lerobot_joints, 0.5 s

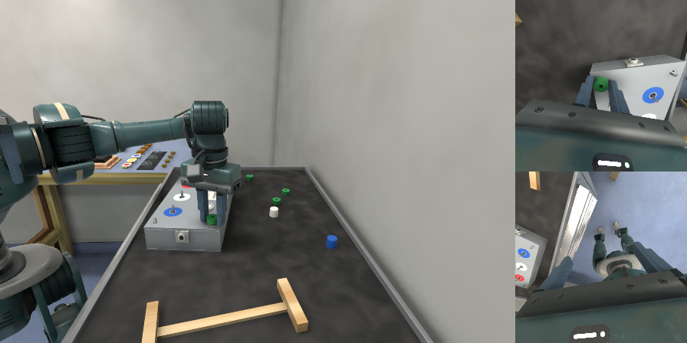R joints 126 7 -81 98 -53 97 -84, 284 52 1300, 0 0 -100, 0 -100 0, 110. L joints 99 80 -83 113 -83 104 148, 374 388 1158, 1 0 -100, -91 -41 -1, 29. Torso joints 502. Base. Camera 778 105 1457, -65 66 -37, 70 71 3
{"right_j1.pos": 125.9, "right_j2.pos": 6.7, "right_j3.pos": -80.9, "right_j4.pos": 97.6, "right_j5.pos": -52.6, "right_j6.pos": 96.6, "right_j7.pos": -83.9, "right_grip.pos": 100, "left_j1.pos": 99.2, "left_j2.pos": 80.5, "left_j3.pos": -83.2, "left_j4.pos": 113.1, "left_j5.pos": -82.6, "left_j6.pos": 103.8, "left_j7.pos": 147.8, "left_grip.pos": 26, "t1.pos": 501.6, "forward.pos": 0.0, "left.pos": 0.0, "turn_left.pos": 0.0}

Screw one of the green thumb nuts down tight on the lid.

{"right_j1.pos": 125.9, "right_j2.pos": 6.7, "right_j3.pos": -80.9, "right_j4.pos": 97.6, "right_j5.pos": -52.6, "right_j6.pos": 96.6, "right_j7.pos": -83.8, "right_grip.pos": 100, "left_j1.pos": 97.6, "left_j2.pos": 80.4, "left_j3.pos": -81.4, "left_j4.pos": 113.1, "left_j5.pos": -82.7, "left_j6.pos": 104.0, "left_j7.pos": 143.2, "left_grip.pos": 11, "t1.pos": 501.6, "forward.pos": 0.1, "left.pos": 0.1, "turn_left.pos": 0.0}
